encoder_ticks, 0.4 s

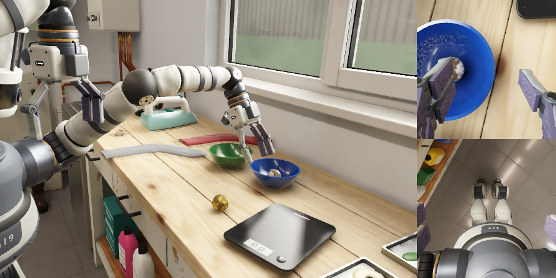R joints 170 0 86 62 -34 -112 72, 280 28 260, 0 0 -100, 0 -100 0, 120. L joints 152 8 -66 63 68 -81 -85, 514 482 107, 46 -13 -88, -36 -93 -5, 72. Torso joints 389. Camera 750 -404 439, -38 87 -31, 91 41 3
3978,2053,3029,2754,1667,771,2862,120,3779,2139,1296,2760,2824,1123,1080,72,389

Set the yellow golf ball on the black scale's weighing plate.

3980,2053,3030,2754,1667,770,2863,120,3853,2039,1345,2945,2790,1091,864,72,389
